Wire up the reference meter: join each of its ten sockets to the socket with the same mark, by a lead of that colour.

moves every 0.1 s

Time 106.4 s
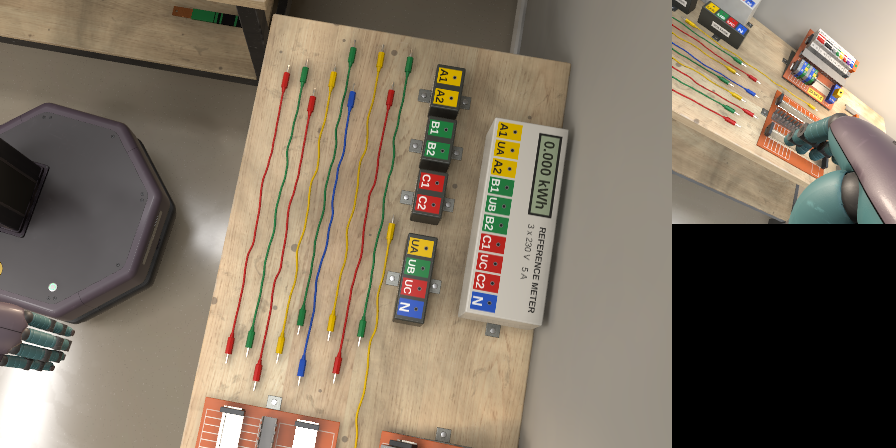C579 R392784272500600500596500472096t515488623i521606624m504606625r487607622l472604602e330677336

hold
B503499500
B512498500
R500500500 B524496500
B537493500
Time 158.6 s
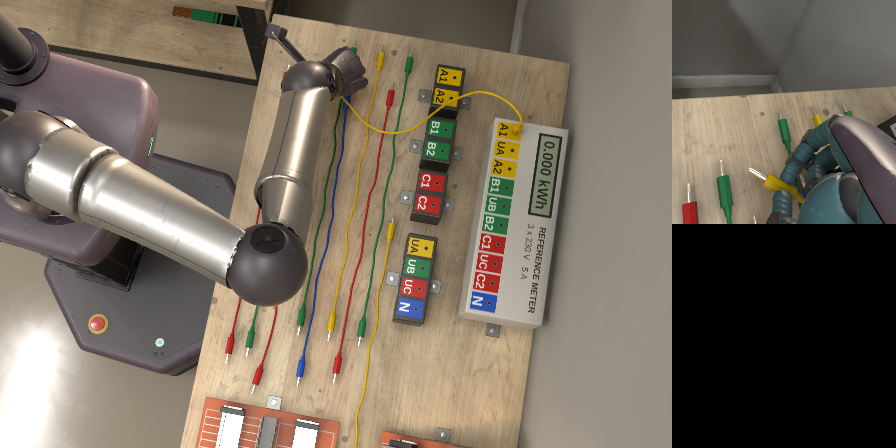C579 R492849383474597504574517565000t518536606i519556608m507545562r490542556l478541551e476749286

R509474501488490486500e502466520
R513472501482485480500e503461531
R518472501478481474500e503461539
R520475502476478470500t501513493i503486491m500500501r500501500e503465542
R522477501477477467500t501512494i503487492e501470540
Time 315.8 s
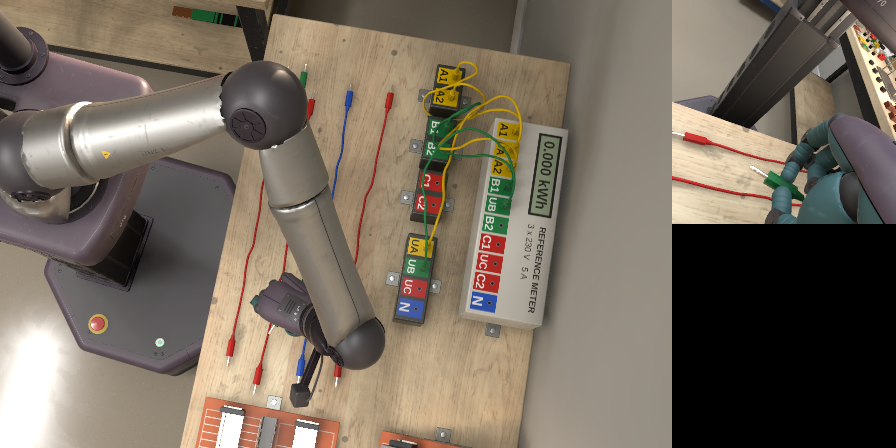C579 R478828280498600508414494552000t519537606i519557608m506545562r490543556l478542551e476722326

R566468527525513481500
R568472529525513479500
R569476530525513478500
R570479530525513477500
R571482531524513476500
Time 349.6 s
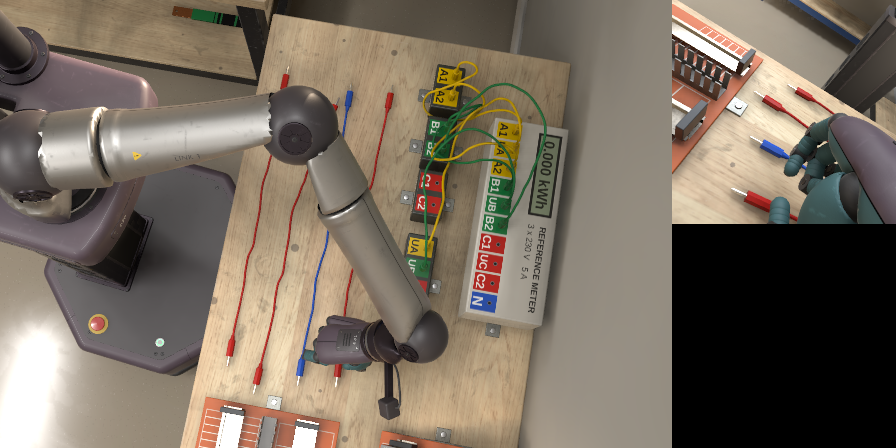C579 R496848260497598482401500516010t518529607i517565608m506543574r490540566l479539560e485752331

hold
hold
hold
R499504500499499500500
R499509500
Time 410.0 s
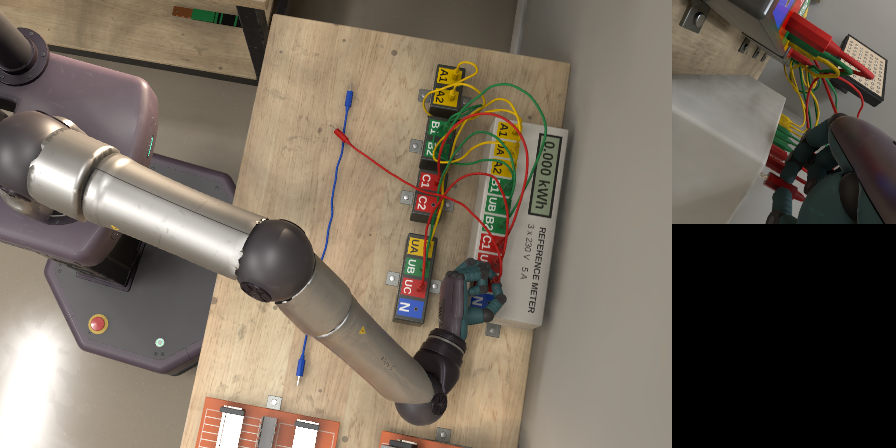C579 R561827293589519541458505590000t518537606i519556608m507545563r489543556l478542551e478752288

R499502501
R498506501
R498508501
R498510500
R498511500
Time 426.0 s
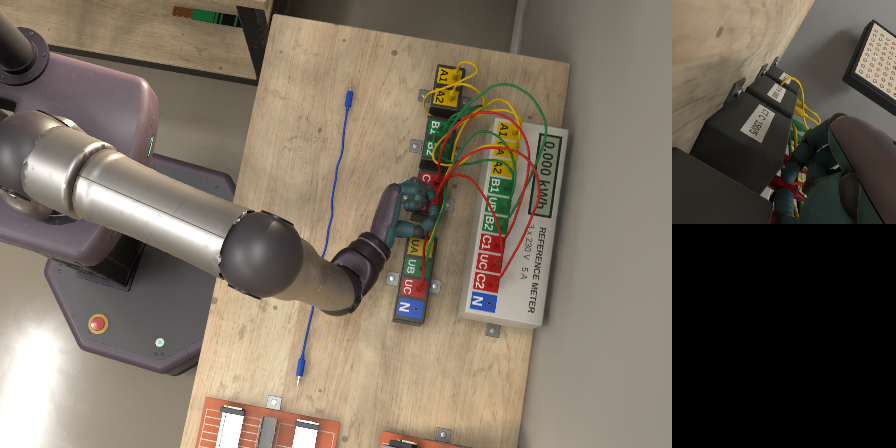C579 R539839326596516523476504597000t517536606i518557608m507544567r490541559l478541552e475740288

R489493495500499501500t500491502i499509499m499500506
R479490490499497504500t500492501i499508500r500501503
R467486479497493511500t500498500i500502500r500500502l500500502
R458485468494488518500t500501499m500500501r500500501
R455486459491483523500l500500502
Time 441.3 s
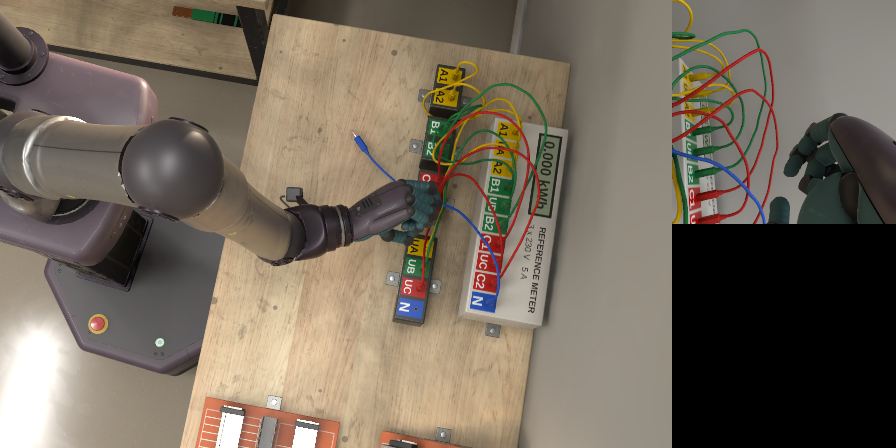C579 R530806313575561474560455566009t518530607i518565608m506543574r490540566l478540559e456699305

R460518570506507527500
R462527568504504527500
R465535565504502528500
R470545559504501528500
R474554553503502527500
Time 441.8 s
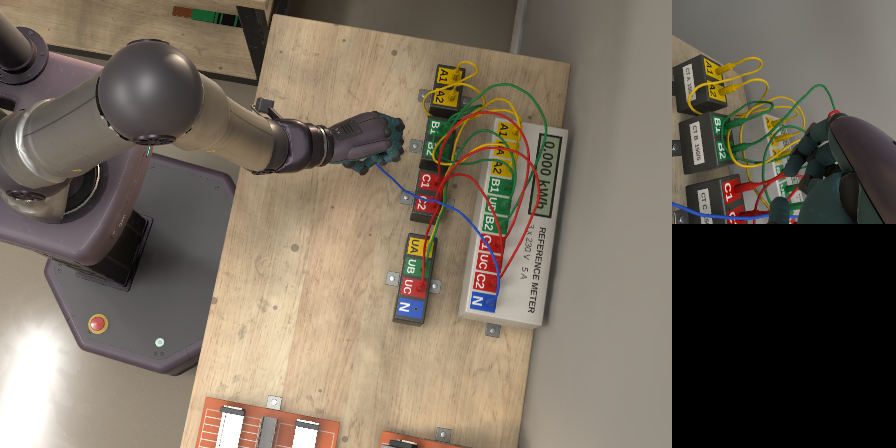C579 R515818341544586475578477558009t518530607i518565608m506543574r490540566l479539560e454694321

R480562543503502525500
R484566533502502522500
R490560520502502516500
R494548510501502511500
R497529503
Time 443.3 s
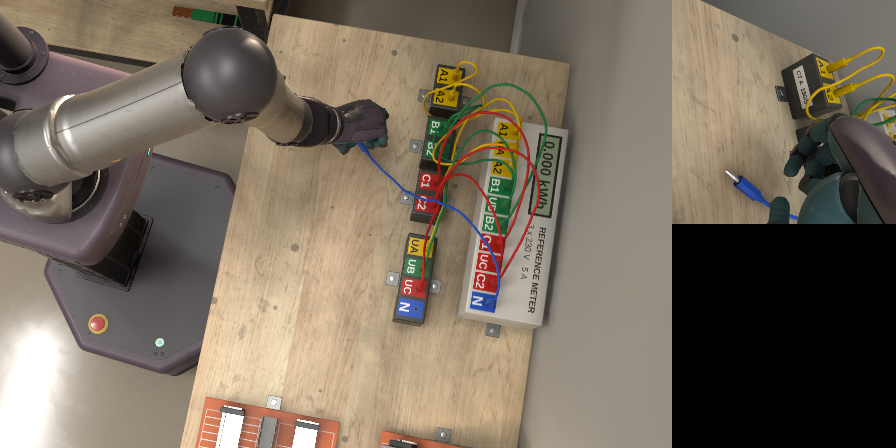C579 R508848355515596478583500555009t518530607i518565608m506543574r490540566l479539560e470711331

R499503499506499504500
R500507499513498509500
R501515498521497515500e514526420
R501521497527496520500e512545395
R502525497527496520500e507560391
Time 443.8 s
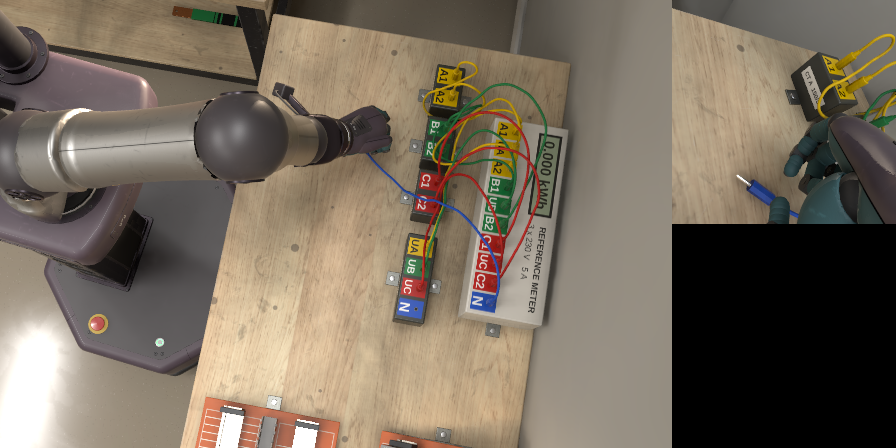C579 R508852356502600497582501558009t518530607i518565608m506543574r490540566l479539560e473718311

R502524496521497516500e500563404
R502519496514499510500t500505500i501495500e496552433
Re496533462
Ri500495500
Ri500495500
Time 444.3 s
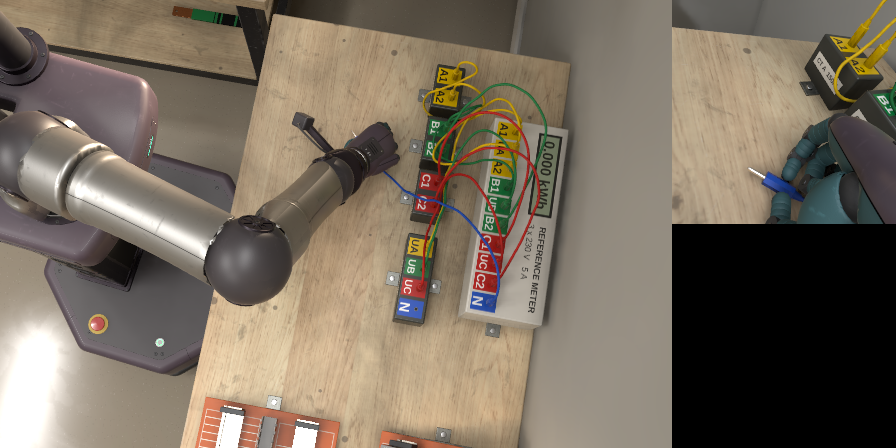C579 R508859356487598516580501560003t518534607i518561608m506543574r490540566l479539560e472735285

R499500500i500495500
Rt500497500i501495500
Rt500503497i501496497
Rt502515491i503487491m500500497r500500498l500500498
Rt503525484i504481484r500500497
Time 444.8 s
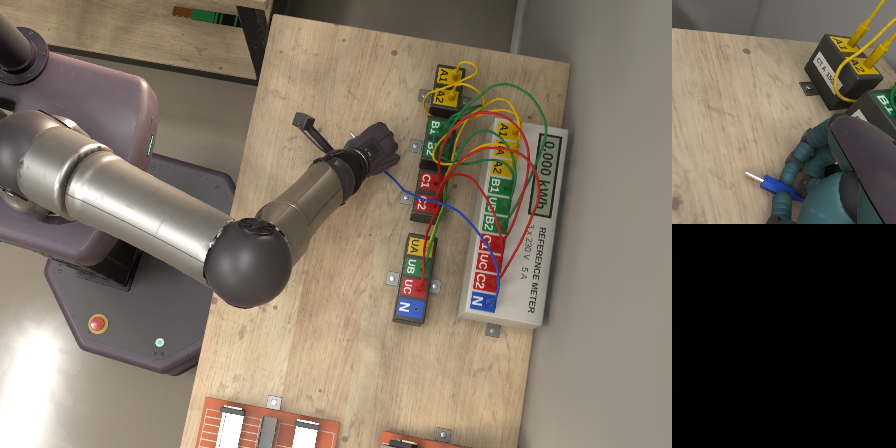C579 R508859356487598517580501560000t518534606i519556607m506543574r490540566l479539559e472736285

Rt503525483i505478482m500500497l501500497
R499494500t504527481i506476481m500500497r500500497l501501497
R499485500m500500497r500500497
R499476499m500500497r500500497l500500498
R499470499i506475479m500500497r500500497l500500498
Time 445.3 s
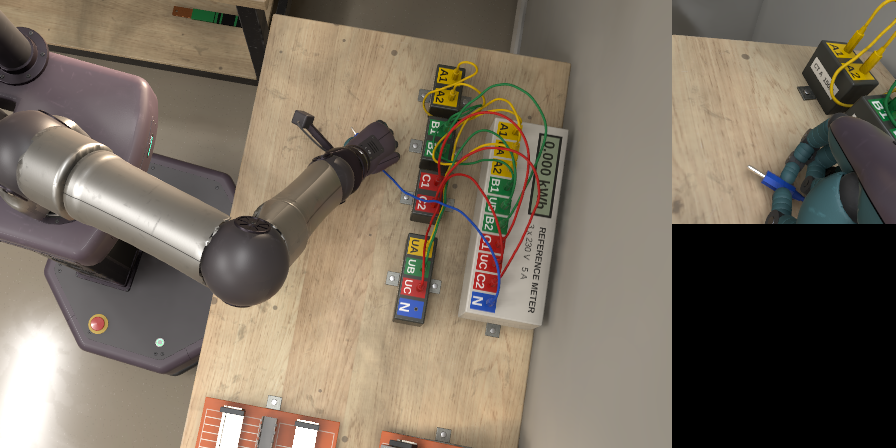C579 R508856356487598517580500560000t519537606i519556608m506543568r490540561l479540555e471733285

R499474499
R499483500t503524482m500500497r500501497l500501498
hold
hold
Rt502523484m500501498r499501499l500501498
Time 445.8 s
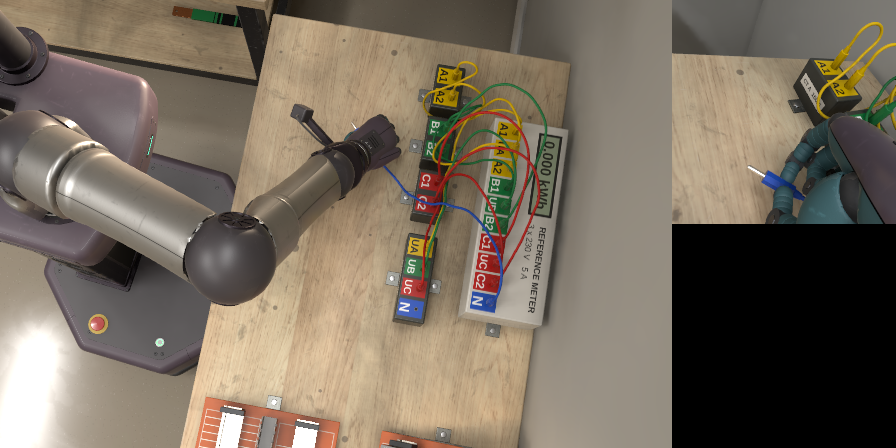C579 R508849356487598517580500559000t519538605i519556608m506543565r490541557l479540552e468727285

hold
R499498499500500499500
R500489496500500495500t503523484m500501499r500501499
R501479490500501489500
R505467474501505481500
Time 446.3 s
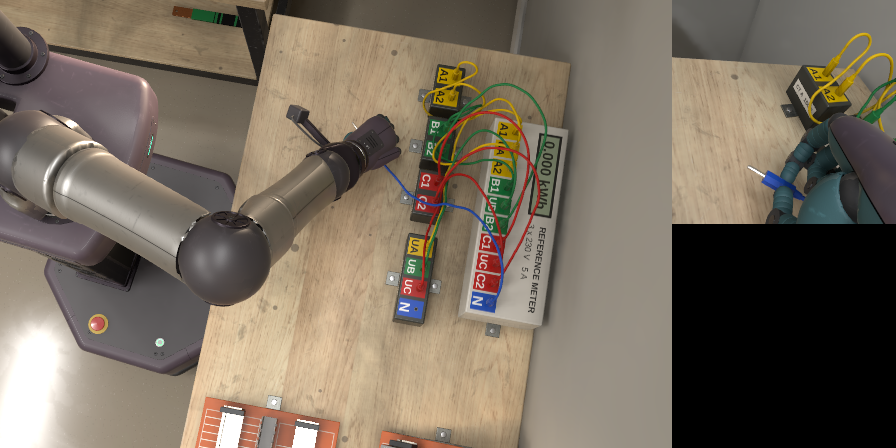C579 R509846354494598517580495559000t519538605i519556608m506545563r490542556l478541551e467725284

R509460458502510474500
R514459442502513470500
R517461432502514467500
R519467426500512464500
R520471424499509462500t502523485i506474478r500501500
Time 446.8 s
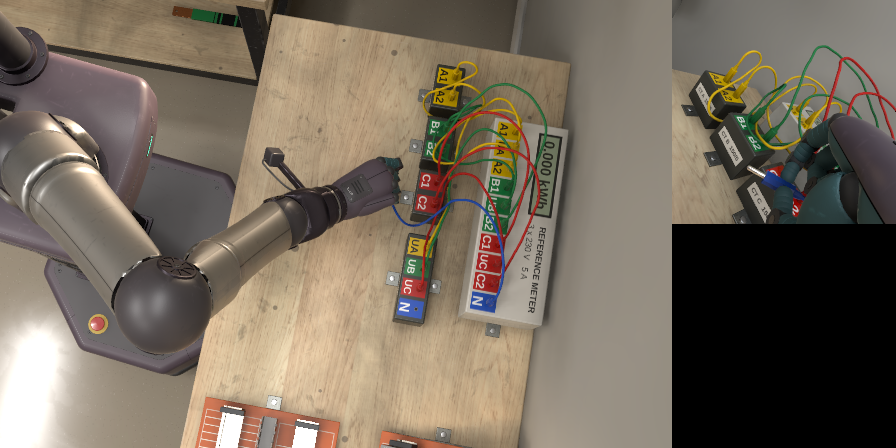C579 R516830330539591515579459545000t519538605i519556608m506545562r490542556l478541551e453718271

R520476425495503458500
R519480428492498456500
R516486436486491456500
R513490445482486458500
R510494455476482462500
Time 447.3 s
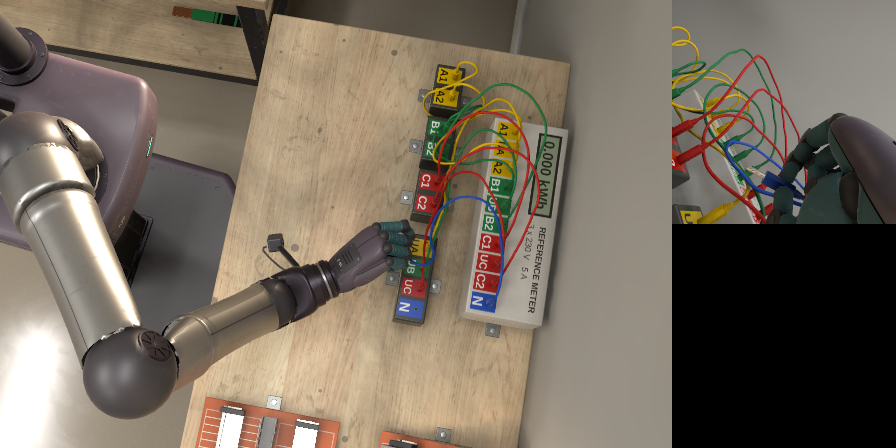C579 R525821302583555508540431560000t518538605i519557608m506545562r490543556l478541551e441731255

R508497462473480466500i507474477
R507499468470478469500
R507500471468477472500
R507502474466475475500
R506502477465475478500
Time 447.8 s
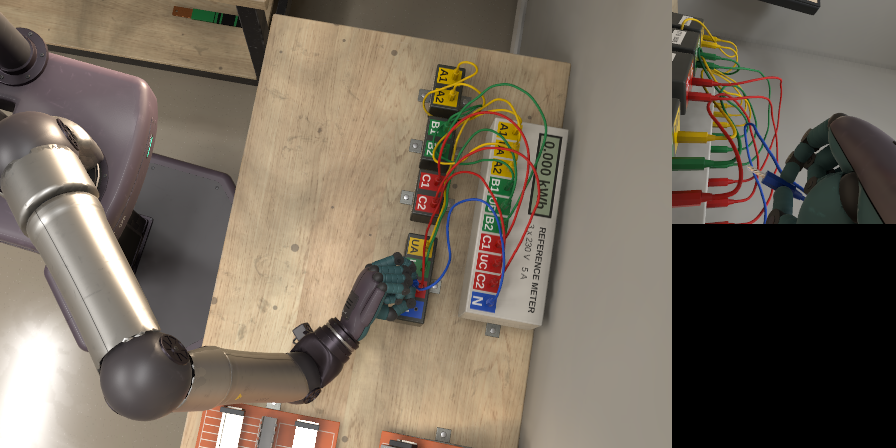C579 R529820289595524520491459591000t518538605i518557608m506545562r490543556l478541551e444737254

R506503479466475480500
R505504481467475483500
R504507485473479487500
R503509489480485492500
R501507494489491496500
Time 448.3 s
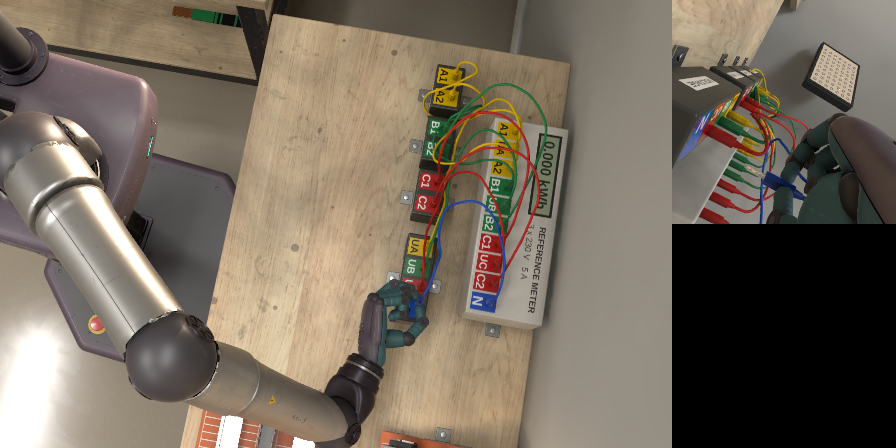C579 R530822283590518540459501591000t518537605i518557608m506545562r490543556l478541551e451737259

R500504497495496498500
Rt503523485i507474476
hold
hold
hold
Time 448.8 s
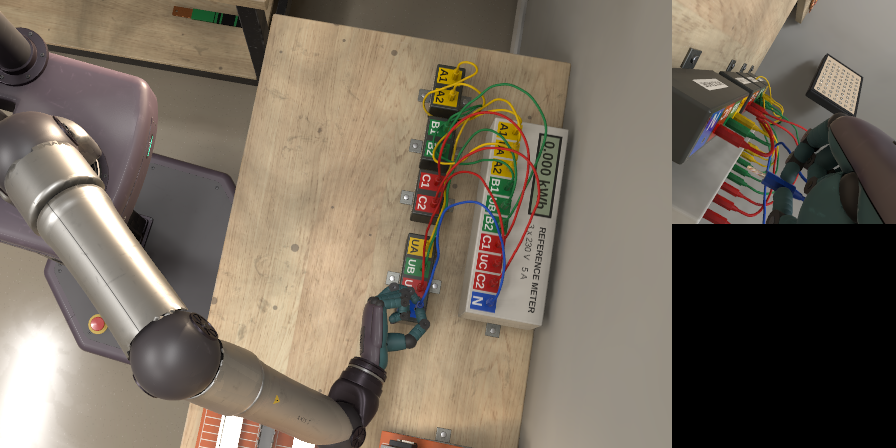C579 R530823283589518542457504590000t518537606i518556608m506545562r490543556l478541551e452737260

hold
R499499502
hold
hold
hold
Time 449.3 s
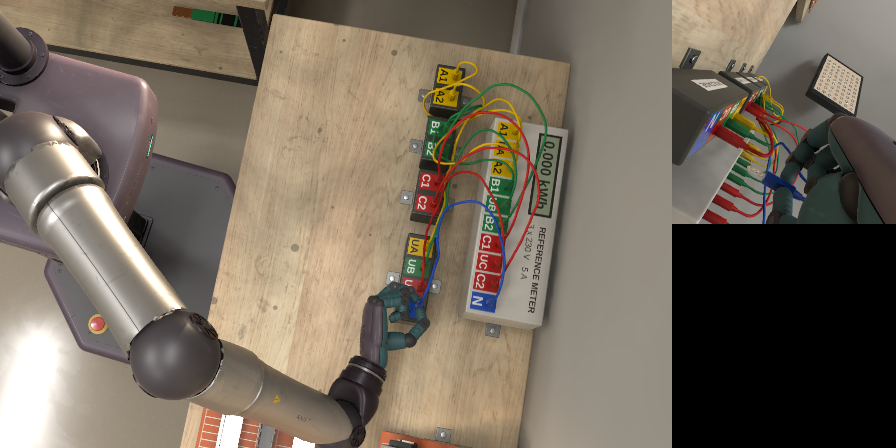C579 R530823283589518542457504590000t518537606i518556608m506545562r490543556l478541551e452737260

hold
hold
hold
R500503501
R500508501499500500500
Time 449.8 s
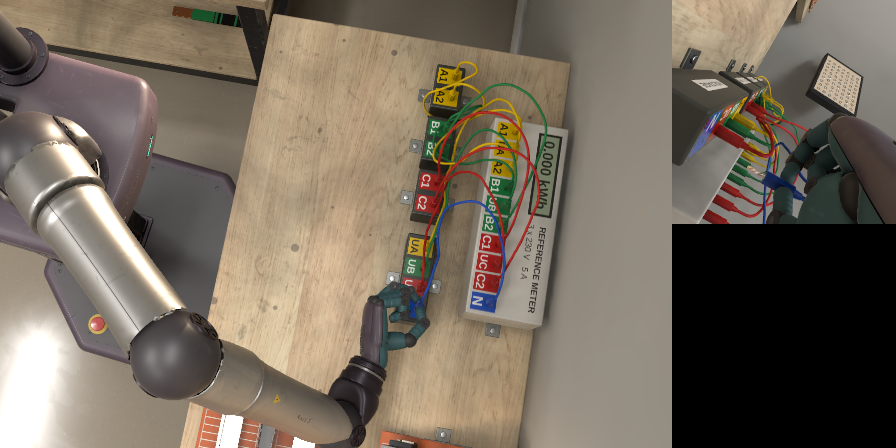C579 R531824283589518542457504590000t518537605i518556608m506545562r490543556l478541551e452737260

R499518501499501500500
R499524501
R499525501499501500500
R499520501t502523486i507474475
R499515501
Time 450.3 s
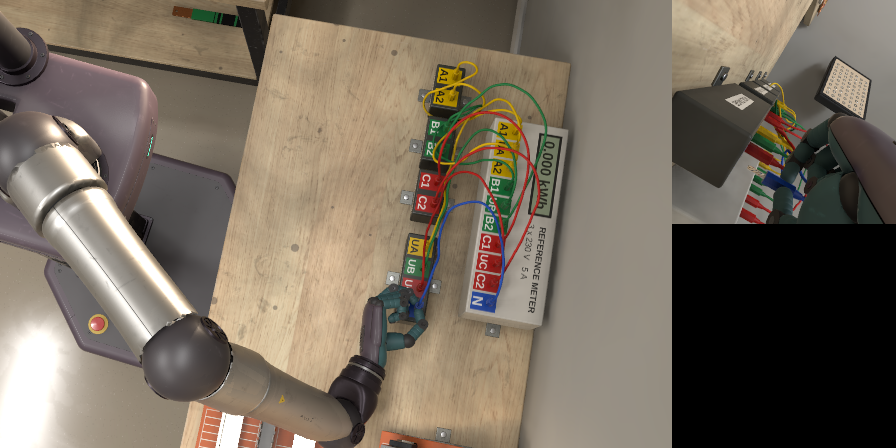C579 R531832283589518541457505590000t518537605i518556608m506545562r490543556l478541551e454744259

R499511501e501511498
Re499508497
hold
hold
hold
R499503501
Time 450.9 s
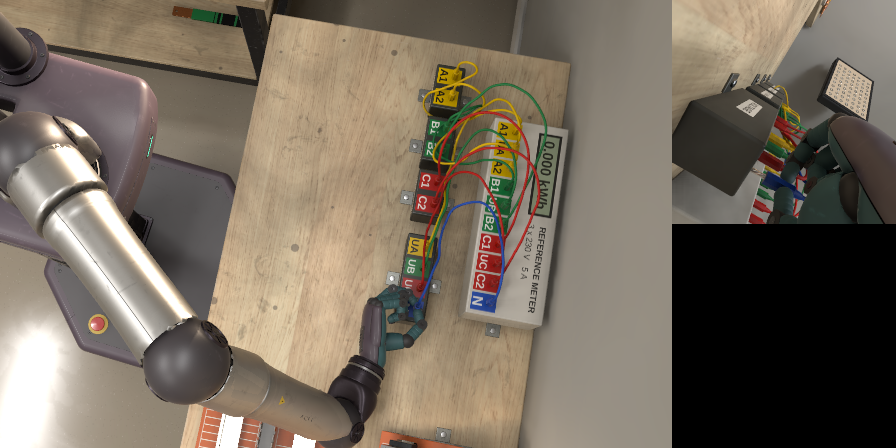C579 R531835284589519541458505590000t518538605i519556608m506545562r490543556l478541551e454746258

R499505501
R499508501
R499510500t503522487
R499512500
R499512500
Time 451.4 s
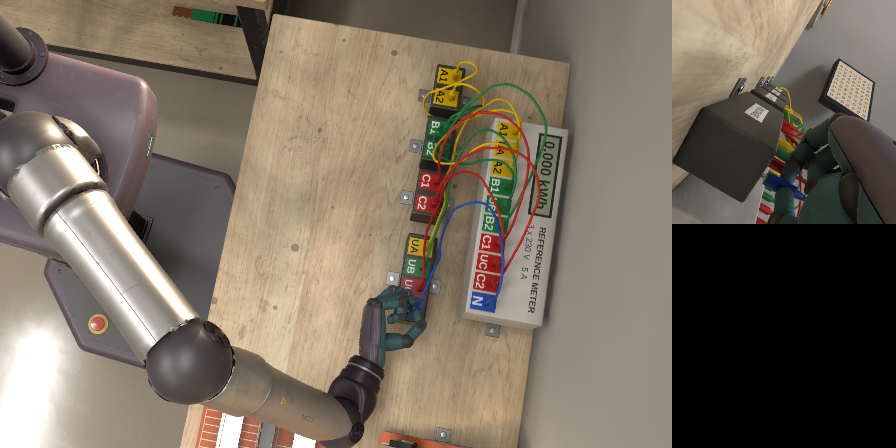C579 R531837284589518541458505590000t517537605i518557608m506545562r490543556l478541551e454749258

R498513501
R498515501
hold
R499509501t505524482i506475479
R499503501
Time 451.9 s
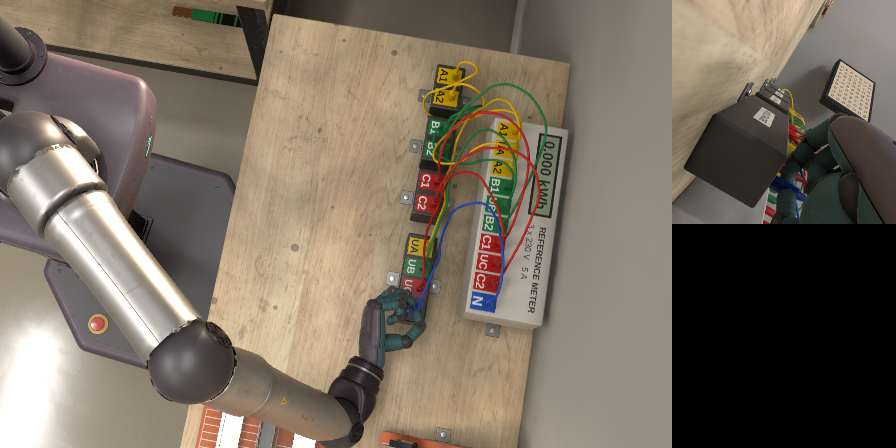C579 R530839283589518541458505590000t515537605i518557608m506545562r490543556l478541551e455751258

R499498501
R499497501
hold
hold
R499498501
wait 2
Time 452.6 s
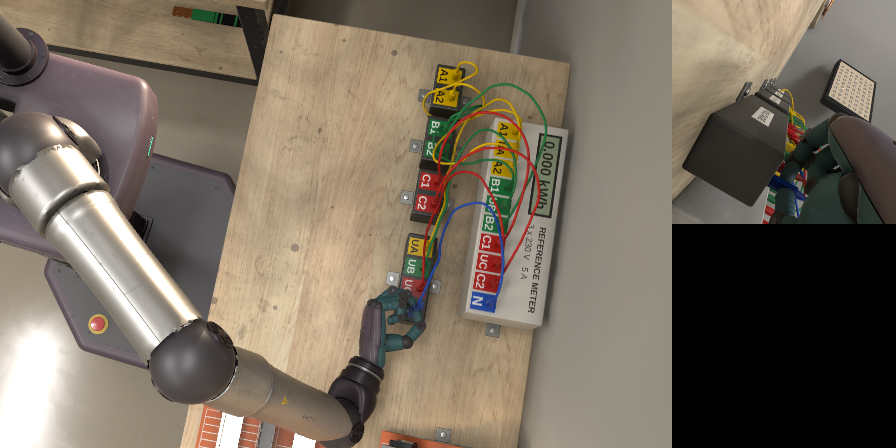C579 R530839283589519541458505590000t516537606i519557608m506545562r490543556l478541551e454750258

hold
Rt503519487i504480485
Rt501507496i501492496
R498498500t500499500i500501500
R497497500t500497500i500503500
R490493498500501500500t500496500i500505500
R482487499499503500500t500492500i499508499m500499505r500499502l500500503
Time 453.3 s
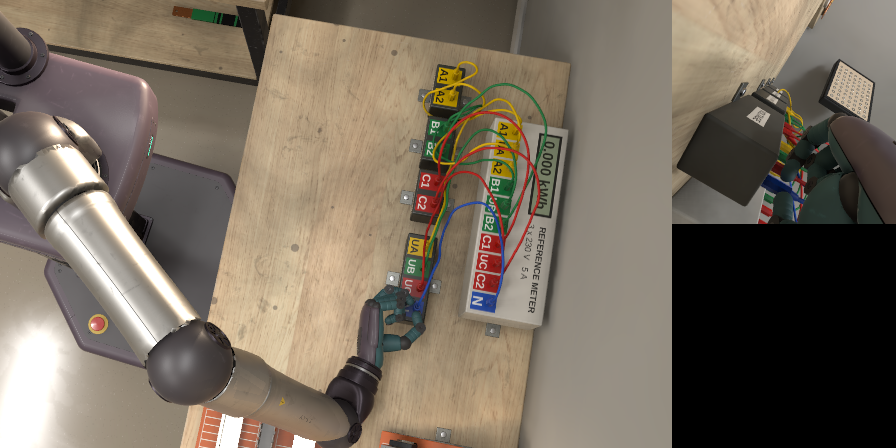C579 R529837283590518540458505591005t517533606i519560608m506545563r490543556l478541551e454749258

R470478506497509501500t501494500i499506499m500498507r500498506l500499503
R462469517496516501500t501497501m500499508r500499504l501498506
R459465532494524502500m500500506l500499504
R459466545493529503500i500499500m500500505r500500502l500500503
R464471552492531505500l500500502e464448504
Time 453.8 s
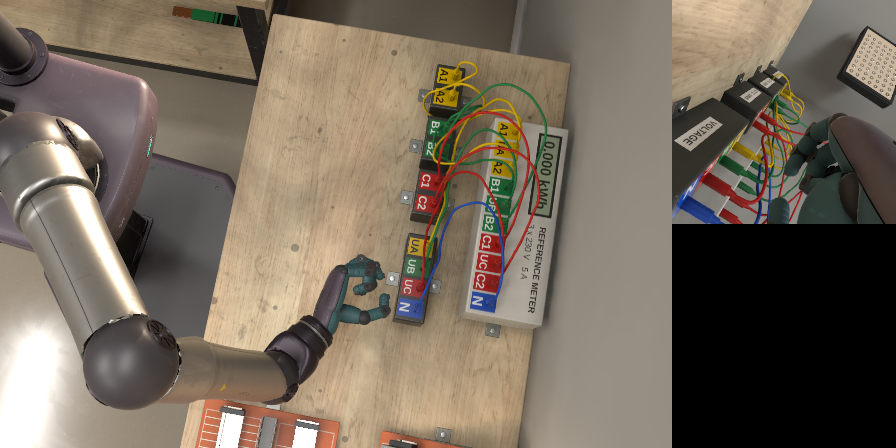C579 R517827290596521517481510598011t518529607i518565607m506544572r490541561l478540557e442727257

R468476554493529506500t499495499i499505500r500500502e474462506
R474481550494526507500t498486504i498517505r500500502l501500502
R478485546496524506500t497482510i498519510r500500502
R482487543496522506500t497485509i498514509r500500502l500500501
R484488540496522505500i499506505l500499501
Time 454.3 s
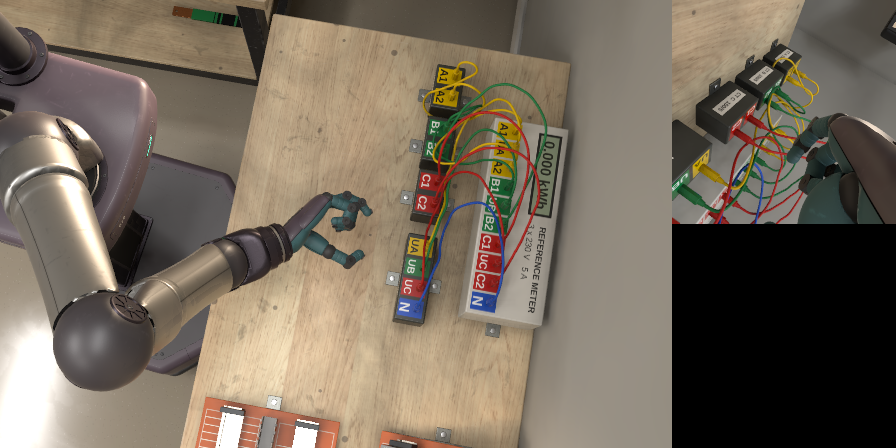C579 R507818310592529475520518596038t514511616i515584617m506543574r490541565l478540559e438715262

R486489537496521505500t500496502r500499501
R488491533496520505500r500499501
R490493526497516504500
R492495519498512503500
R495497510
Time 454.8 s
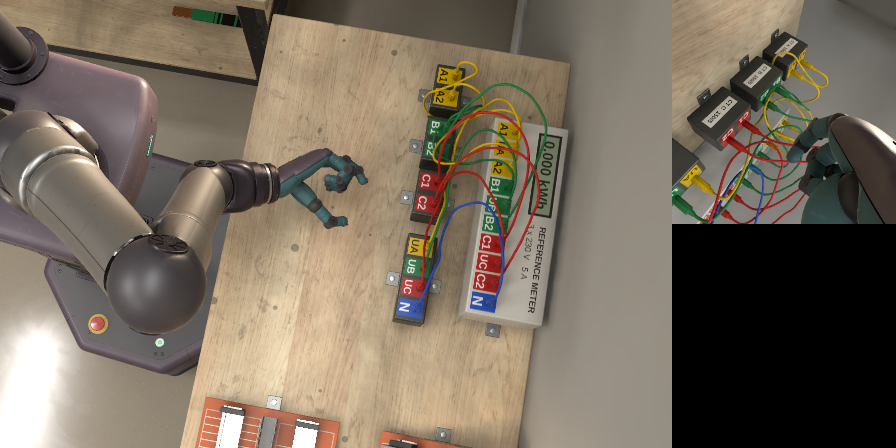C579 R503815322582533454540524588041t515508617i515585618m506543574r490540566l478539560e452712276

hold
R498499501
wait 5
R499500499
R499500498
hold
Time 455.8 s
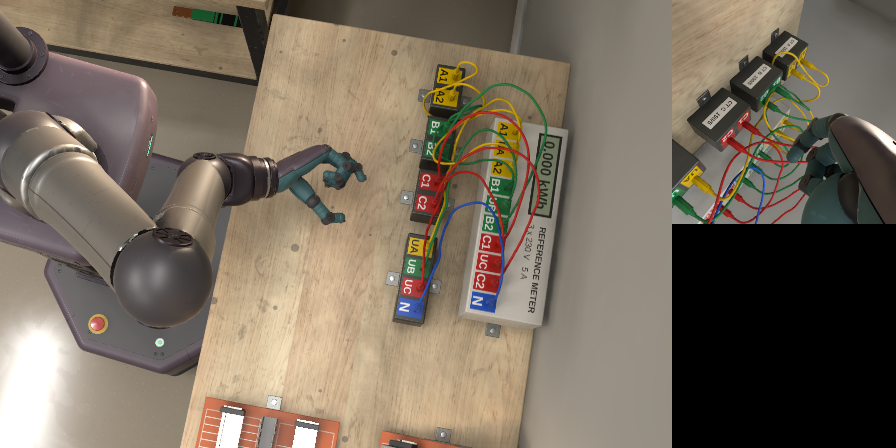C579 R503815322581533452542524588041t515508617i515585618m506543574r490540566l478539560e454712277

hold
hold
hold
hold
hold
